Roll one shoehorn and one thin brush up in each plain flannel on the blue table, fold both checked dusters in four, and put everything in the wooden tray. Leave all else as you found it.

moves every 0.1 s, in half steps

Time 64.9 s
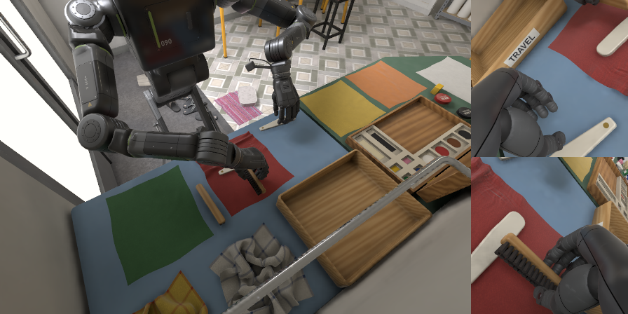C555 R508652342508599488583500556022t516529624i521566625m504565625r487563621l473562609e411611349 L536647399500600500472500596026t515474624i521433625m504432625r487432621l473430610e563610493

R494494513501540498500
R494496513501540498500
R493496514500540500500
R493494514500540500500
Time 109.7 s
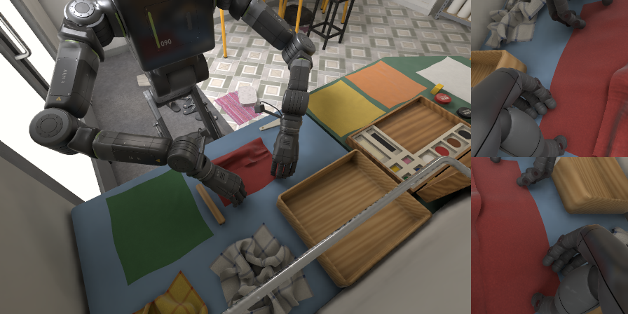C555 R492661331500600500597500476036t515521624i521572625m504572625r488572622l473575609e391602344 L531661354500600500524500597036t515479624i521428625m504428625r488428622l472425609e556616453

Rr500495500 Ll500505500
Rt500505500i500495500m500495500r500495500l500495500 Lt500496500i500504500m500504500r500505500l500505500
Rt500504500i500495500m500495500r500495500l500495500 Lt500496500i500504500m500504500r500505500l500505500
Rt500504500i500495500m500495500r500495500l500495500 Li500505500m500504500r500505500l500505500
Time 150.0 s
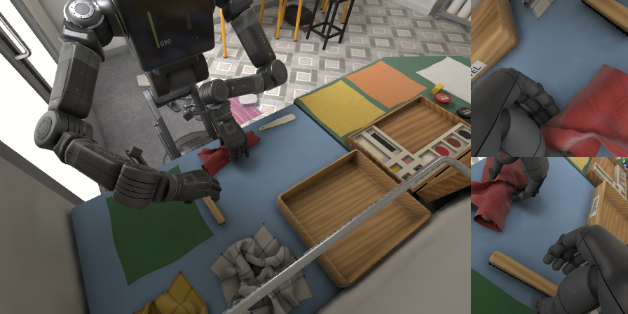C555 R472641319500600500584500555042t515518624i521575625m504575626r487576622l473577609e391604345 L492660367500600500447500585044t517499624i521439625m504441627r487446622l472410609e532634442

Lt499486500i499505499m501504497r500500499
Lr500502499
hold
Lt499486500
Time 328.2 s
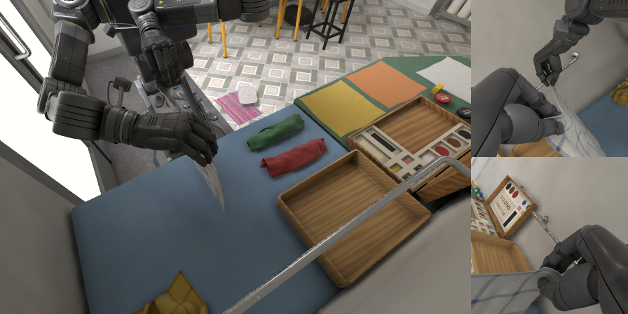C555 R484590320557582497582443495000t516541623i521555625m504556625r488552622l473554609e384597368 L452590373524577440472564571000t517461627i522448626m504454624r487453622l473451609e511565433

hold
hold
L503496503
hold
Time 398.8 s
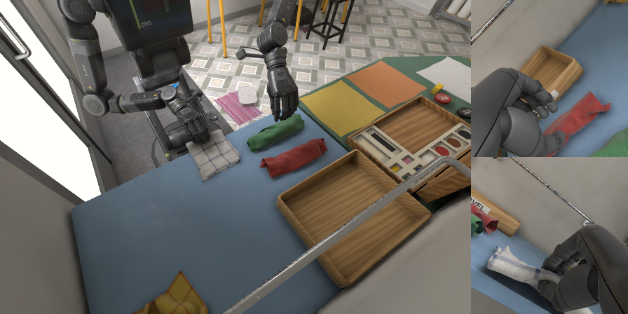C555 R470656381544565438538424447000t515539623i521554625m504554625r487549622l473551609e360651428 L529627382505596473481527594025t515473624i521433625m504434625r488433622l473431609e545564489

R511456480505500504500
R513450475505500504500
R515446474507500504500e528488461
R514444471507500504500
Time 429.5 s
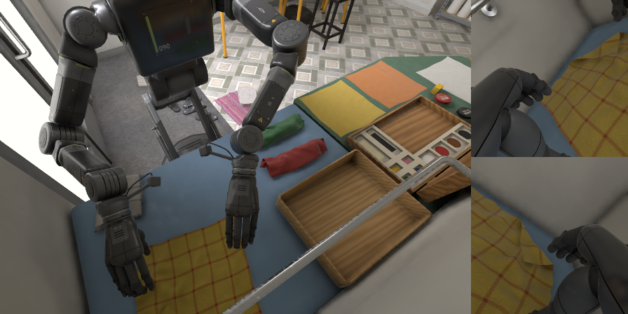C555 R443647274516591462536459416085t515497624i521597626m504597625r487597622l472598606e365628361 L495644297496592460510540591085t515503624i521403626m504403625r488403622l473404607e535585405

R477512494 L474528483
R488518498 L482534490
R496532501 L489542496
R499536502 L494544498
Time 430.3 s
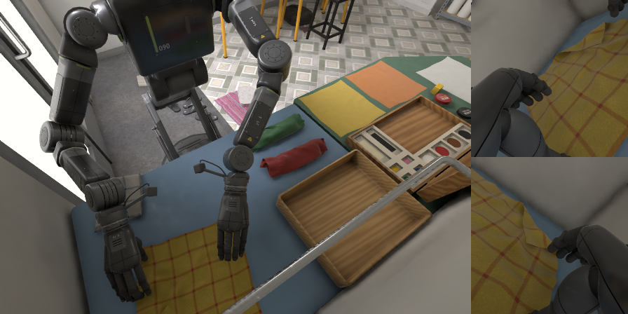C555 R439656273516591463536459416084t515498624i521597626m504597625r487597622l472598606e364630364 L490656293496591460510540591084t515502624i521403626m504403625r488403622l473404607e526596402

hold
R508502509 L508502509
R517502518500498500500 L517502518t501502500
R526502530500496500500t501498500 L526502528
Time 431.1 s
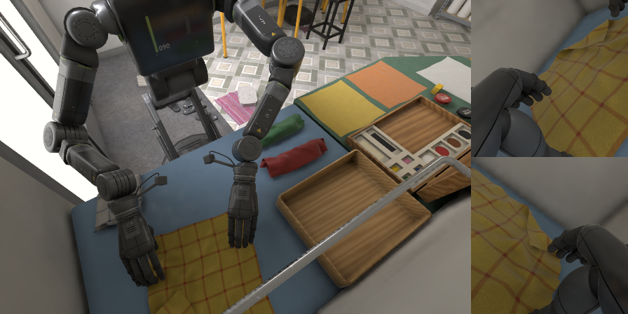C555 R446656281517591463539460417084t514498625i521597626m504597625r487597622l472598606e365632366 L497656301496592460509540591083t516501625i521403626m504403625r488403622l473404607e537597409

R526502541500494500500e502512513 L526502543500496500500t499505499
R524502542498494499500e500512513 L526502543t499505499
R522502541500494500500 L524502542500496500500t499505499
R521502543500494500500 L523502544t499505499
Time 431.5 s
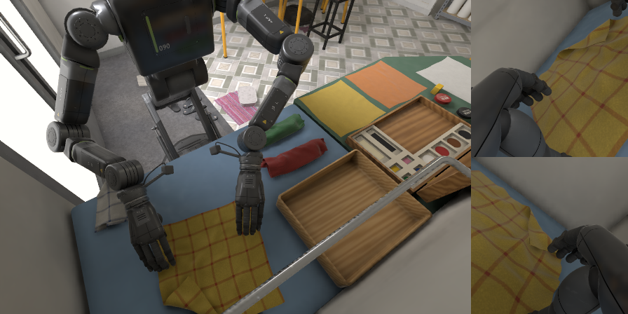C555 R450656288519591464543459419085t515497624i521597626m504597625r487597622l472598606e365634368 L502656309497591460507540591084t515503625i521403626m504403625r488403622l472404607e545599416

R520502545500494500500 L520502545500496500500
R520502547500492500500 L520502547499496502500
R517502548500492500500t501497500 L517504548500494500500
R514502545500494500500 L516504546500494500500
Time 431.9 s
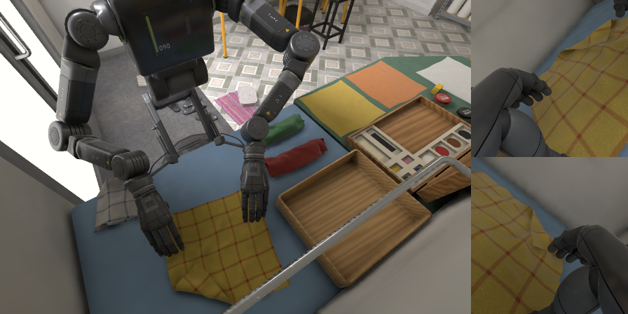C555 R454656297521591465547460421085t515497624i521597626m504597625r487597622l472598606e364636371 L505656318498591460504541591086t515504624i521403626m504403625r488403622l472404607e551601423

R512502540500494500500 L512504540
R508502532500494500500 L510504533500498500500
R505502523 L506504525500498500500
R504504514 L505502516
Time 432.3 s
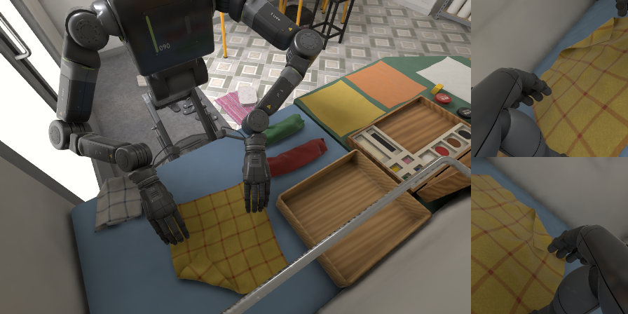C555 R456656305522591466550460423086t516496625i521597626m504597625r487597622l472598606e363637373 L507656325499592460502540591086t515504624i521403626m504403625r488403622l472404607e554602428

R502504507
Lt500503499
Rt500498499
hold
B496500500
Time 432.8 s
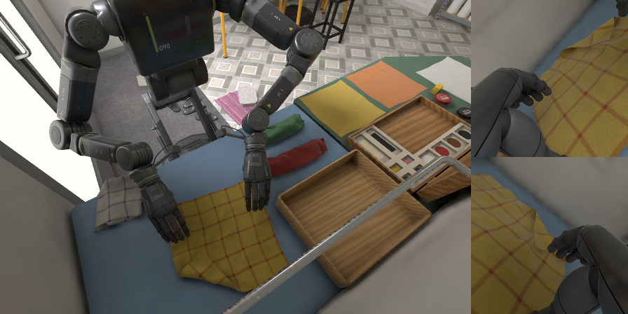C555 R457656305522592467550460423085t515497624i521597626m504597625r487597622l472598606e363637373 L508656326499592460501540592086t515504624i521403626m504403625r488403622l472404607e554602429

R499502502 B485500500
Lt500502500 B469500500
Lt501504500 B456500499
Rt500494500 B447500499
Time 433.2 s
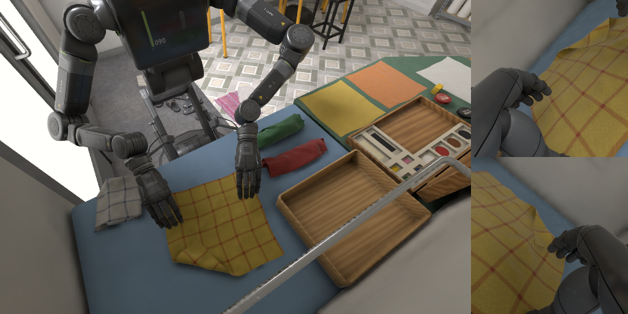C555 R451657315522592467550460423083t516499624i521597626m504597625r487597622l472598606e357637383 L502656335499592460502540592084t514502624i521403626m504403625r488403622l472404606e548601439

L497502508498498499500t502505500 B445500499
Rt499495500 Lt501503500 B449500499
Rt499497499 B459500499
B474500500
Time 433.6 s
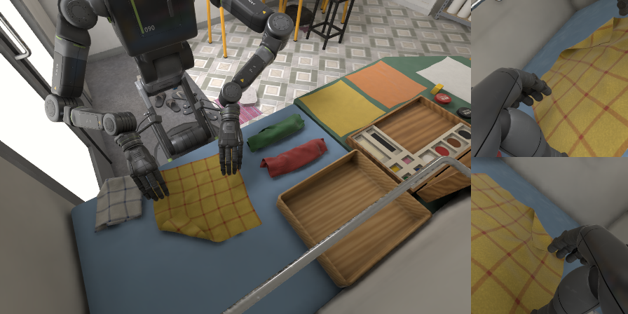C555 R437656336522591466550459423088t516494624i521597626m504597625r487597622l472598606e345637402 L488656357500591459501541591087t516505625i521403626m504403625r488403622l472404606e536602457

Rt499499499 Lt500501499 B490500500
Lt500500499
Rt499500500
Lt499499500
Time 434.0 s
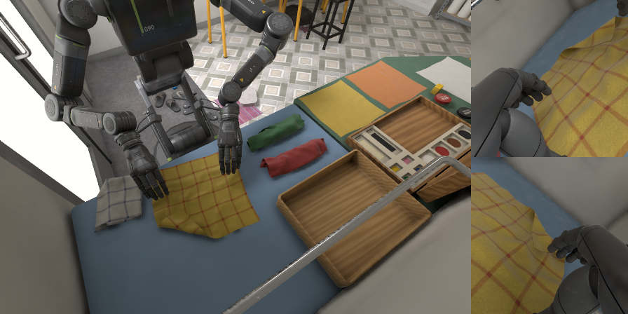C555 R437656336522592467550460423089t515493624i521597626m504597625r487597622l472598606e344637404 L488656356499592460501540592088t516506624i521403626m504403625r488403622l472404606e535602459

Rt499503501 Lt499498500
hold
Rt499503500 Lt499498500
hold
Rt499502500 Lt499499501
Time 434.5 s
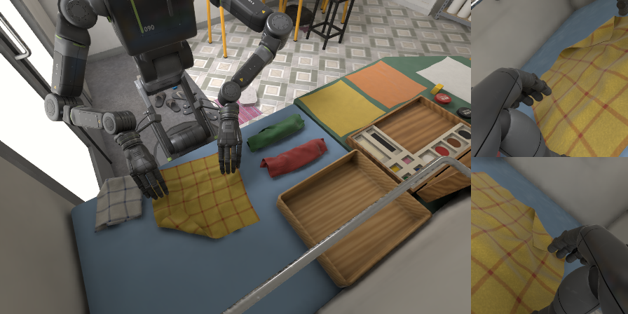C555 R437656336522592467550460423085t515497624i521597626m504597625r487597622l472598606e344637404 L488656357500592460501540592085t515503624i521403626m504403625r488403622l472404606e535602459

hold
hold
R499498502500500500500 L501500503500500500500
R501498504 L499500510
R501498509 L496500518
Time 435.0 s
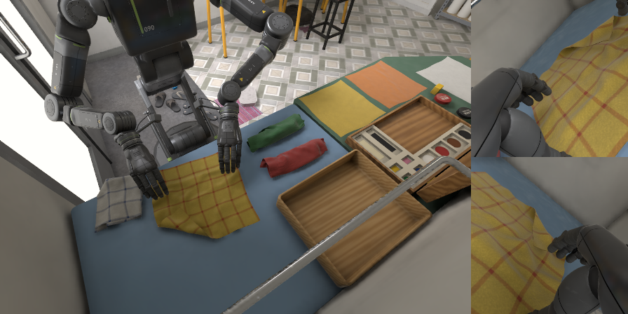C555 R437656337522592467550461423084t514498624i521597626m504597625r487597622l472598606e344637404 L488656358500592460501540592083t515501625i521403626m504403625r488403622l472404606e535602460

R499498515 L492500529
R498500518t501499500 L490500537t500503499
R498500518 L489500538
R500500519 L489500538
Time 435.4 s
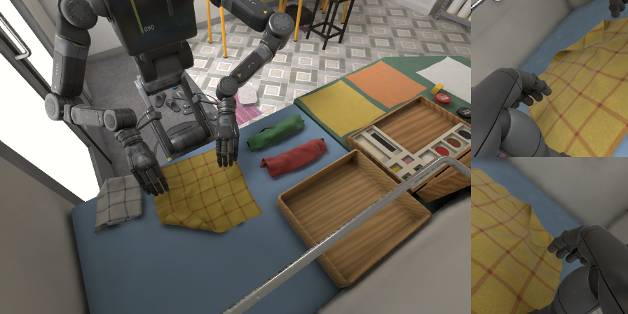C555 R437656340522592467550460423083t514499625i521597626m504597625r487597622l472598606e343638406 L486656364500592460501540592084t514502624i521403626m504403625r488403622l472404606e537604463

R500500519498498499500t501498500 L491500539t501503500
R500500517t501497500 L491500539t501503500e509506522
R499500516t501497499 L490502537t501504500e508506520
R499502516t501496499 L491502533498500499500e507506517
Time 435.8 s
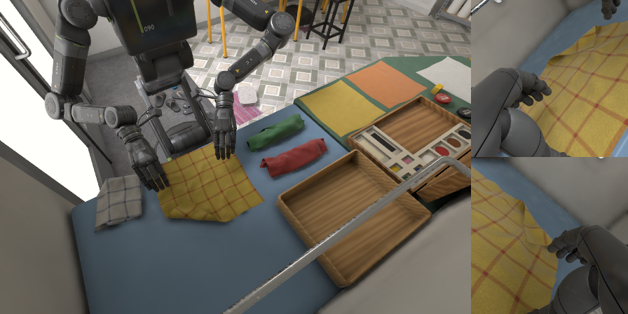C555 R436656343522591466550460424084t515498625i521597626m504597625r487597622l472598606e342638408 L483656371500592460501540592084t514502625i521403626m504403625r488403622l472404606e539605468

R498502512 L493502527t501503499
R499502508 L495504520
Rt501496499 Lt501504499
L498502506499500502500t501505499
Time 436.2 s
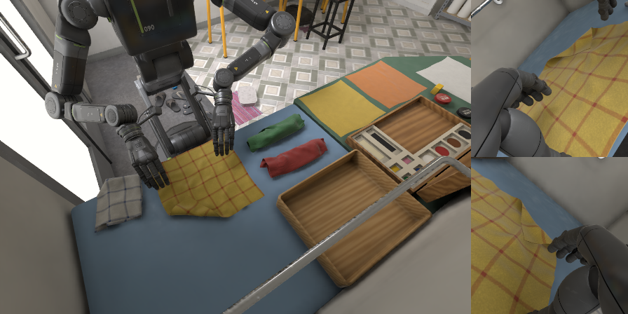C555 R436656345522591466550460424084t515498624i521597626m504597625r487597622l472598606e341638409 L483656375500591459501541591084t515502625i521403626m504403625r488403622l472404606e540606470

hold
Lt501505499
Rt500496500
R501502504 Lt502505499
R497502508 L498504506
R495502509 L494504511
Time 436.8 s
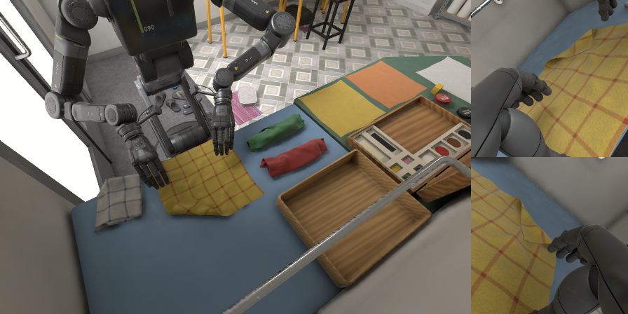C555 R436656345522591466550460424085t515497625i521597626m504597625r487597622l472598606e341638409 L482656375500591459501541591085t515503624i521403626m504403625r488403622l472404606e540606470

R495502509 L494504513
R496502507 L495504509
R498502506 L498504506
hold
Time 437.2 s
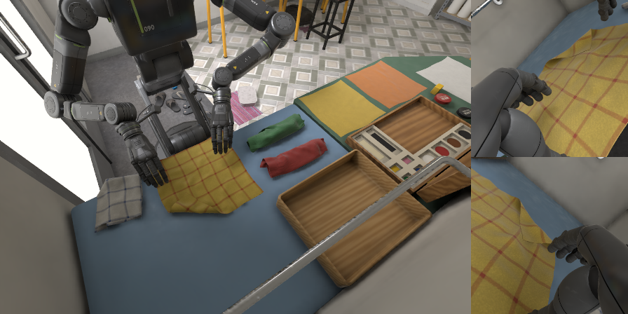C555 R435656346522591466550460424085t515497625i521597626m504597625r487597622l472598606e340638410 L481656376500591459501541591085t515503624i521403626m504403625r488403622l472404606e540606471

hold
hold
R497486508497500497500 L496486507496502501500
R493470514491500495500 L491470514489504501500
R485464525484500490500t500499500 L487464525481508500500t500501500
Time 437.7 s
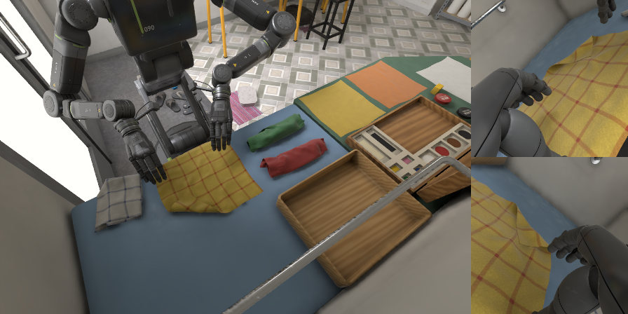C555 R434654348524590464550457425088t515494624i521597626m504597625r487597622l472598606e339638411 L481654377499590457502543590089t516507624i521403626m504403625r488403622l472404606e540607472

R479472535479502487500t500502500 L481474538476510502500t499497501e508520543
R474484544475504485500t500503500 L477484547472510503500t499496501e505534554
R473492548474504485500 L476492551470508502500e498544563
R474498544477504488500 L480498546473506504500e494542559
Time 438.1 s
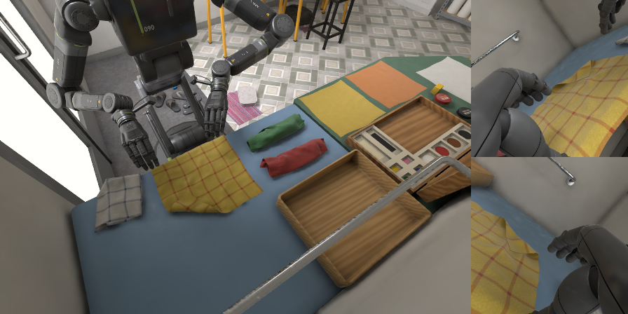C555 R429649356533579448542438433085t515497624i521597626m504597625r487597622l472598606e332641427 L475650387494579439508561579086t515504624i521403626m504403625r488403622l472403606e541613483

R479500535482502490500 L486500535480506502500
R490502518491502495500 L492500518489504501500
hold
R501500498
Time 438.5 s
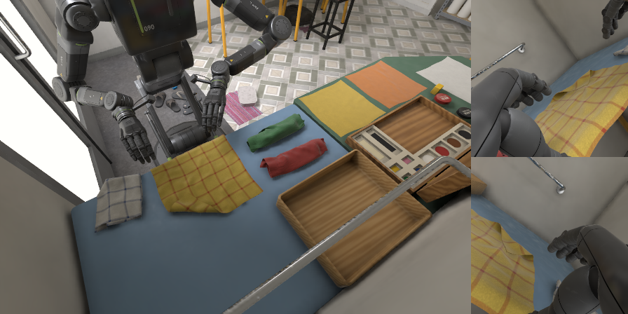C555 R427649360535574443539433437085t515497624i521597626m504597625r487597622l472598606e331642439 L474649390493574434509567574085t515504624i521403626m504403625r488403622l472403606e540617489

L501500498
L500500500
hold
hold
R503500497 L504502499
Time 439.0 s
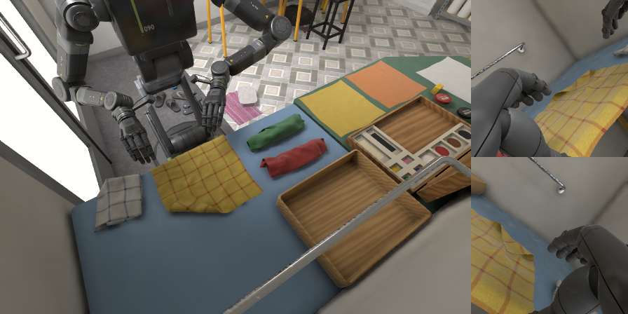C555 R427649360535575443539433436085t515497624i521597626m504597625r487597622l472598606e331642439 L473649390493574434509567574085t515504624i521403626m504403625r488403622l472403606e540617489

hold
hold
R502500501
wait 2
R499506502498500499500t500507500i500495500m500495500r500495500l500495502 L501508503497500501500t500495500i500505500m500506500r500505500l500505502
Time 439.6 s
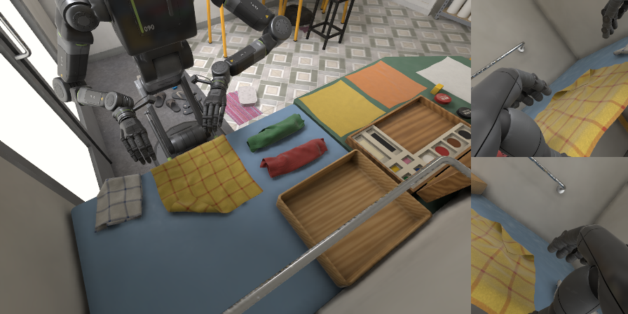C555 R427650359535575443539433436085t515497624i521597626m504597625r487597622l472598606e332642438 L474650390493575434509567574085t515504624i521403626m504403625r488403622l472403606e540617489

R497516503497500497500t500513500i500490500m500489500r500489500l500490503 L501516504495502502500t500489500i500510500m500511500r500510500l500511503
R496526507495500496500t500513500i500489500m500488500r500488500l500490503 L499526510493504502500t500489500i500511500m500512500r500511500l500512502
R494530511493500496500t500506500i500489500m500489500r500489500l500491501e512510551 L498530512493504502500t499489500i500511500m500511500r500511500l500505500
R494532513493500496500t500505500i500496500m500495500r500495500e517510556 L500534513493504502500t499496500i500504500m500505500r500505500l500500499
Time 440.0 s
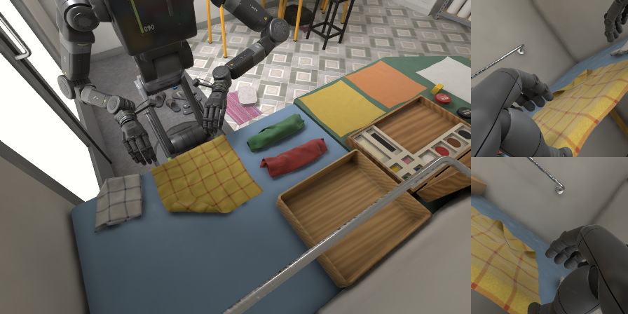C555 R426654361537572441537430439061t515509624i521585626m504585625r487585622l472587609e333644446 L474655392490572431509570571062t515492625i521415626m504415625r488414622l473417610e539621494

R494532511493500496500i500496500m500496500r500496500l500497500e525510562 L501532511491504501500t500497500i500504500m500504500r500504500l500500499
R494534511492500497500t500504500i500499500m500499500e535512565 L501534511491504501500t500501500i500500499m500501500
R495534509492500497500t500508500i500496500m500498500e544512568 L498534512493504502500t500496500i500503500m500502500
R495530509493500496500t500501500i500500499m500499500e551512566 L499530510493502502500t500499500i500501500m500501500
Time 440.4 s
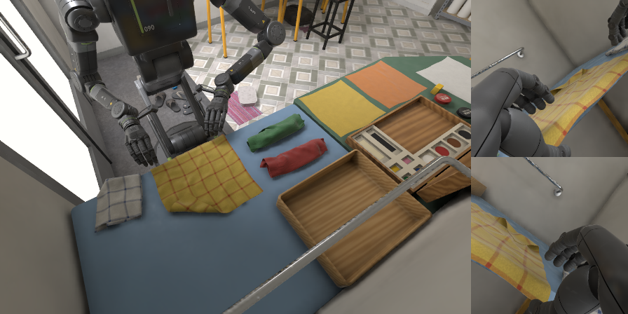C555 R425660363538568437536427442054t515513624i521582626m504581625r487582622l472584609e340646459 L473661394488568427511574567057t515490625i521418625m504419625r488418622l473417609e536625498

R495526509495500496500i500499500 L499526508494502500500t500498500i500502500
R497524508497500497500 L500522506496502501500t500493500i500504500m500502500
R499516504 L501516504497502501500t500499500i500499500m500499500
R499508502498500499500 Li500499500m500499500
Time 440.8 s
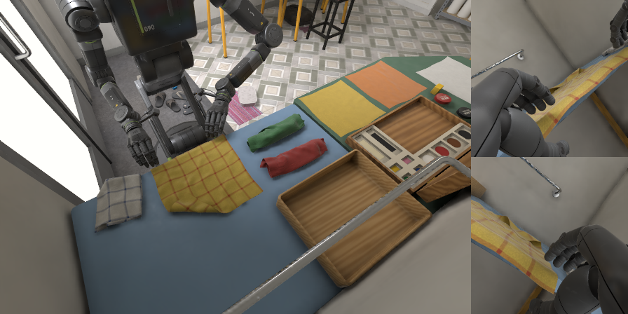C555 R424666364540565435534424445052t515513624i521581626m504581625r487581622l472584609e349648470 L473666396486565425511576564049t515484625i521421625m504420625r488418622l473417609e534628501

L500502500500502500500m500499500
hold
L500500500500500500500
hold
